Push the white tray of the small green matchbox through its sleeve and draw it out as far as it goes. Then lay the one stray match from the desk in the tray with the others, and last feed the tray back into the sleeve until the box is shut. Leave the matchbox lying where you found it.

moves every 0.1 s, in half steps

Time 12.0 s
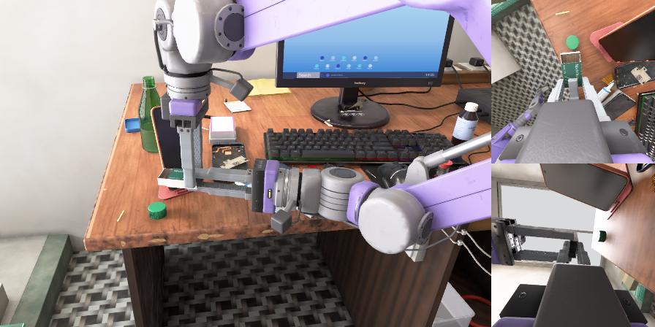C529 R476586392401500514500600500015e595529324 L479586392499600499513501599036e530493307

hold
hold
L500500500500500500508
hold
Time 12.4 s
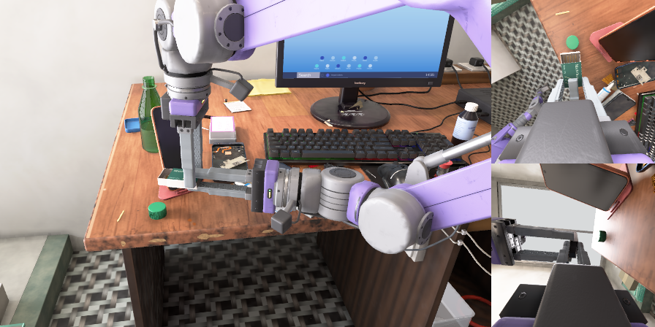C529 R476586392401500514500600500015e595529324 L479586392499600499513501599036e530493307

hold
hold
hold
hold
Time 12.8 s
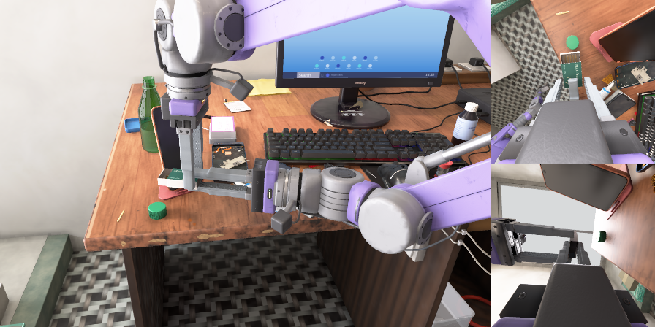C529 R476586392401500514500600500015e595529324 L479586392499600499513501599044e530493307

L491502500
L475504502
L463504505503500499500
L458504505
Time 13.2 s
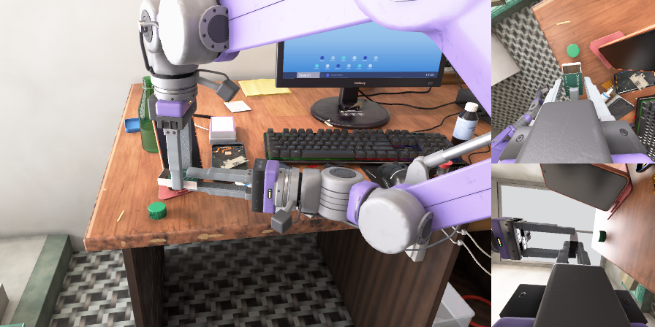C529 R476586392401500514500600500015e595529324 L473587393500600500513500599044e528496308

L461506504
L463504505
L474504504
L488502501
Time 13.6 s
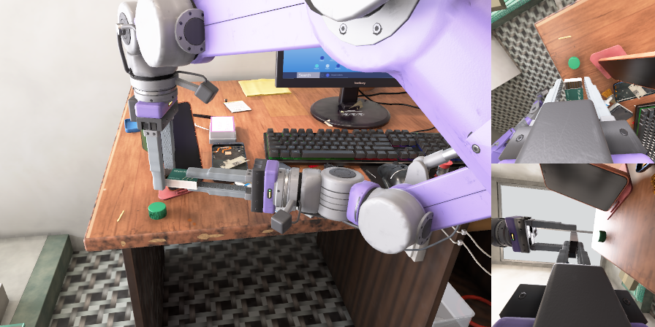C529 R476586392401500514500600500015e595528324 L467588393500600500514500599044e524502309

hold
hold
L500500500500500500497
hold
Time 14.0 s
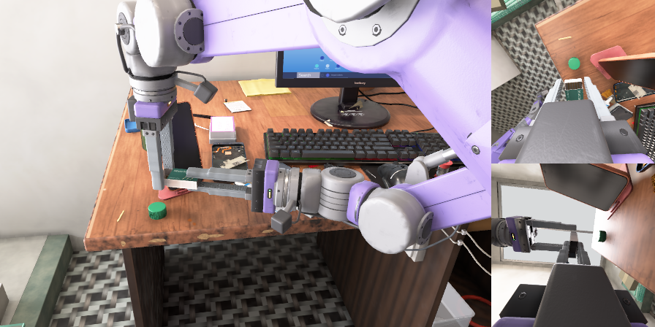C529 R476586392401500514500600500015e595529324 L466588393500600501514499599042e524502309

hold
L500500500500500500497
hold
L500500500500500500497
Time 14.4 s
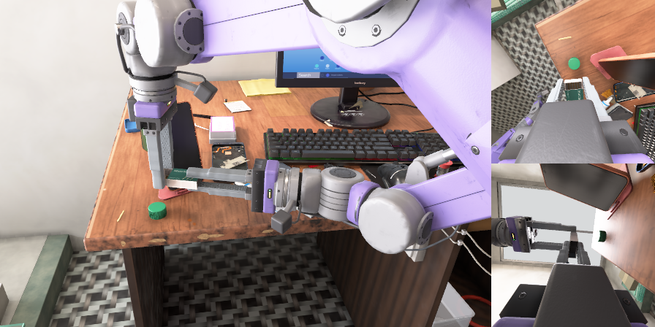C529 R476586392401500514500600500015e595529324 L466588393500600501514499599035e524502309

hold
L500500500500500500497
hold
hold
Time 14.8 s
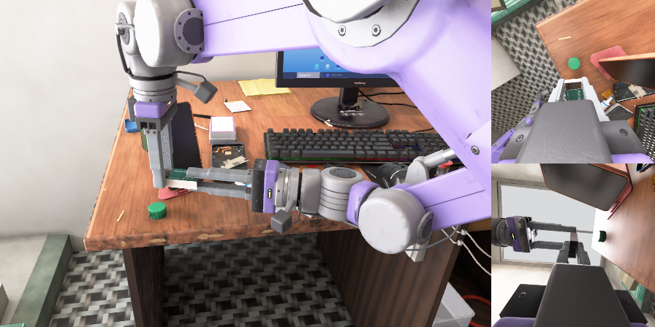C529 R476586392401500514500600500015e595529324 L466588393500600501514499599034e524502309

L496500500
L486500502500500500497
L477500503
L475500502
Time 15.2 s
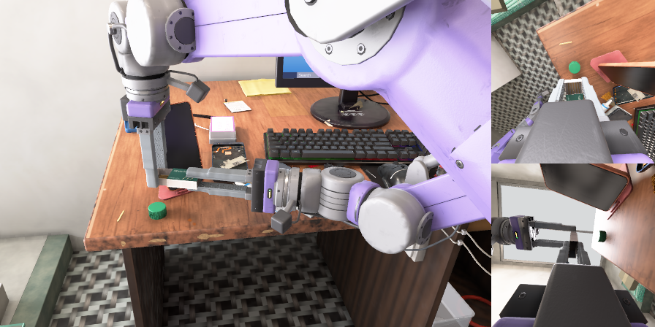C529 R476586392401500514500600500015e595529324 L463588394500600500513500599033e522504310

L481500502
hold
hold
hold
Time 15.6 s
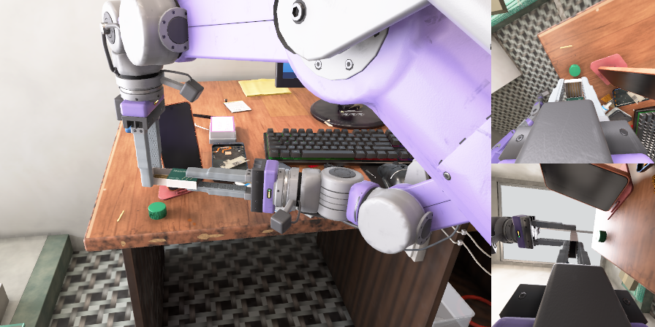C529 R476586392401500514500600500015e595529324 L461587394500600500514500599033e521507310

L498500499500500500512
hold
hold
hold
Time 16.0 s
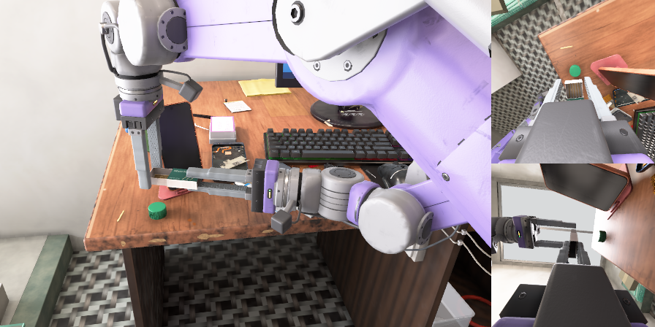C529 R476586392401500514500600500015e595529324 L461587394500600500514500599045e521507310

L488502503500502500500
L466502507500504500500
L458504505500514500500
L469506501499526502500
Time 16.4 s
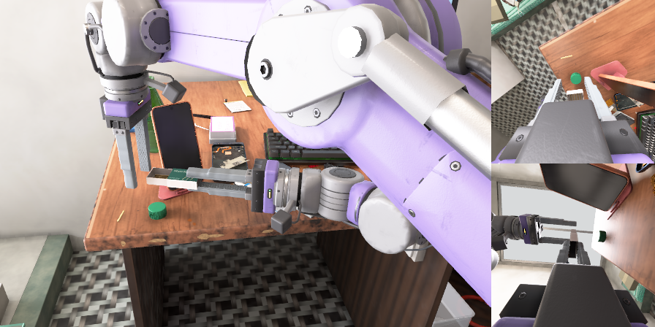C529 R476586392401500514500600500015e595528324 L454588395500600500521500598045e517514312

L483506499499534502500
L492506499501536503500
L492508499499536502500
L492510499499536502500
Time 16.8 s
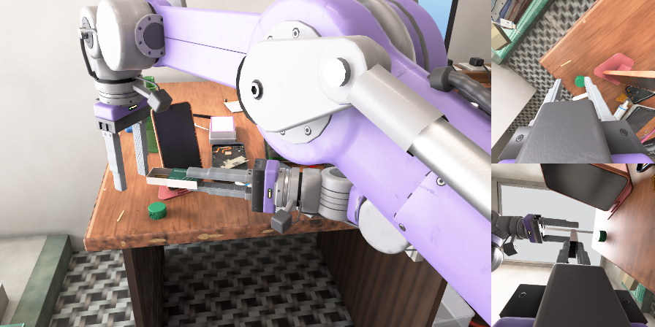C529 R476586392401500514500600500015e595528324 L452590395499600500547501588045e516517312

L492510499500536500500
L495506498500536500500
L495506498499536502500
L492508499499536502500
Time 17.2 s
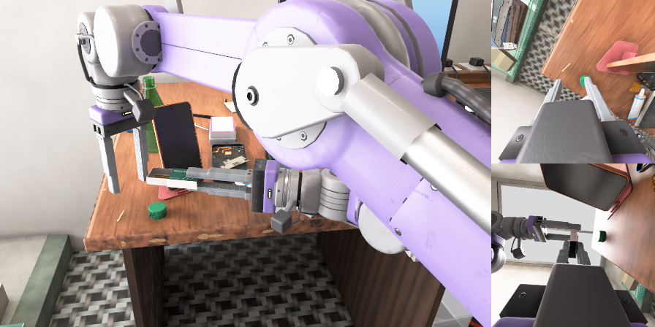C529 R476586392401500514500600500015e595529324 L451592394498600500570501572045e515518312

L492508499499536502500
L492508499499536502500
L492508499499536502497
L492508499499536502500
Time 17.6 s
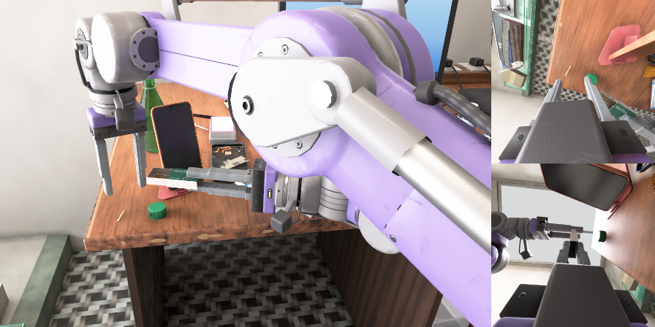C529 R476586392401500514500600500015e595529324 L449593394497600500587503549045e514519312

L494508499499536502500
L494508499500536500500
L492508499500536500497
L492508499499536502500
